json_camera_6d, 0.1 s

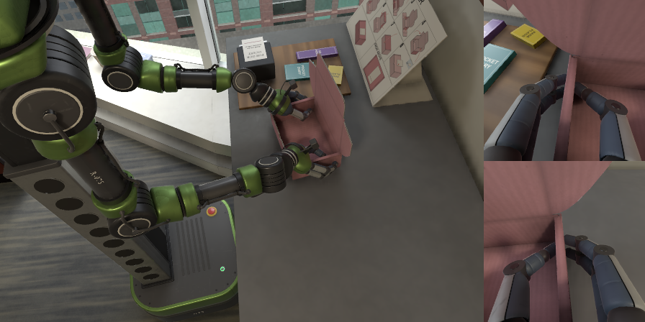R 253 9 1086, 87 14 47, 19 79 -58, 4, tips 0 -15 143, 12 6 146, -12 6 146. L 206 -177 1217, 80 1 60, 33 83 -45, 4, tips 0 20 144, 12 -1 146, -12 -1 146. Base. Camera 1789, -11 -53 -84
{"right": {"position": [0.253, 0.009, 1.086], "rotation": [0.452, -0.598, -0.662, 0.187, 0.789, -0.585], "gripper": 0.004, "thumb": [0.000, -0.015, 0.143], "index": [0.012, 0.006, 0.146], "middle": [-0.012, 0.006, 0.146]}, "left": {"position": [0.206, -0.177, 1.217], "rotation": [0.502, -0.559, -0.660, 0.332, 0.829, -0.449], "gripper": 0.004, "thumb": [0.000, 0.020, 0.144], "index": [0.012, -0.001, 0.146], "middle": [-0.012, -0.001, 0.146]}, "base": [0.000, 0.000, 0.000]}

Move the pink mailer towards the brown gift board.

{"right": {"position": [0.254, 0.013, 1.097], "rotation": [0.453, -0.597, -0.662, 0.191, 0.790, -0.583], "gripper": 0.000, "thumb": [0.000, -0.007, 0.140], "index": [0.012, -0.004, 0.141], "middle": [-0.012, -0.006, 0.141]}, "left": {"position": [0.208, -0.170, 1.225], "rotation": [0.504, -0.558, -0.659, 0.328, 0.829, -0.452], "gripper": 0.000, "thumb": [0.000, 0.009, 0.140], "index": [0.012, 0.011, 0.141], "middle": [-0.012, 0.009, 0.141]}, "base": [0.000, 0.000, 0.000]}
